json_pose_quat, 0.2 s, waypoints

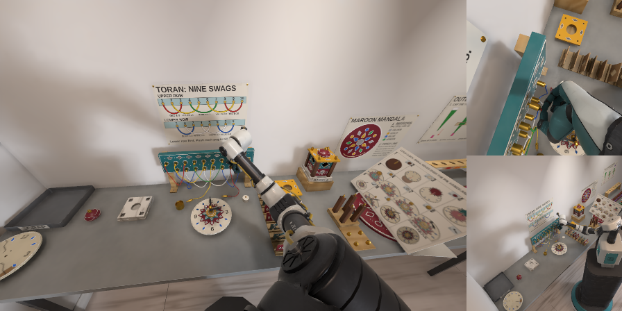R 513 -501 205, 69 23 -68, -49 -54 -68, 0, tips 18 37 105, 20 49 107, 7 43 72, -10 40 64, -21 39 58. Base. Head -45 35. Camera 56 -68 717, 58 -58 -58, -71 -71 0
{"arm": {"position": [0.513, -0.501, 0.205], "rotation": [0.276, -0.828, 0.393, -0.288], "gripper": 0.000, "thumb": [0.018, 0.037, 0.105], "index": [0.020, 0.049, 0.107], "middle": [0.007, 0.043, 0.072], "ring": [-0.010, 0.040, 0.064], "little": [-0.021, 0.039, 0.058]}, "base": [0.000, 0.000, 0.000], "head": [-0.784, 0.610]}

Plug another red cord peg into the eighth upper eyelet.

{"arm": {"position": [0.522, -0.512, 0.207], "rotation": [0.275, -0.828, 0.393, -0.289], "thumb": [0.019, 0.048, 0.100], "index": [0.022, 0.039, 0.100], "middle": [0.007, 0.043, 0.067], "ring": [-0.010, 0.040, 0.060], "little": [-0.021, 0.040, 0.055]}}
